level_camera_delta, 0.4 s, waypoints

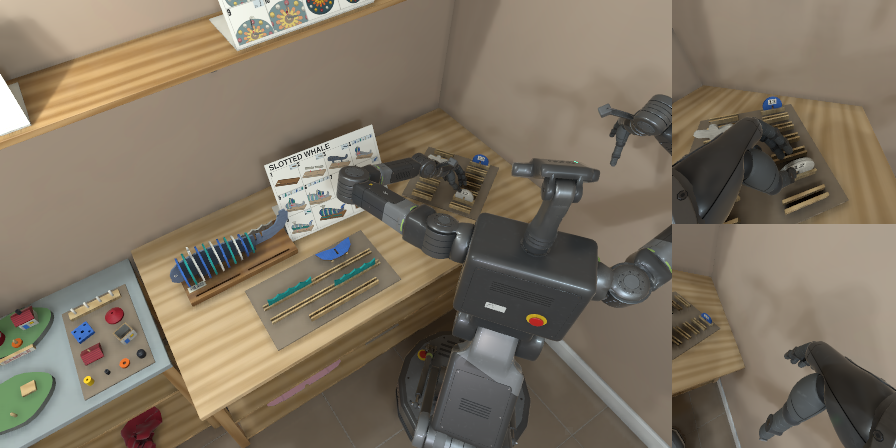R 725 902 946, 0 100 0, 37 0 93, 96, tips 15 -12 123, 21 106 124, 4 106 125, -13 107 122, -28 104 102. L 404 1279 1165, 52 81 -27, -46 1 -89, 19, tips 15 -30 124, 23 -64 126, 6 -64 125, -10 -41 66, -22 -39 59. Base. Camera 1360, -4 79 62, 100 4 0

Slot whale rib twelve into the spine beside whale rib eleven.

R500500500500500500500t500500500 L499505499500500500498t500498500i500503500m500503500r500500500l500500500 B500500500
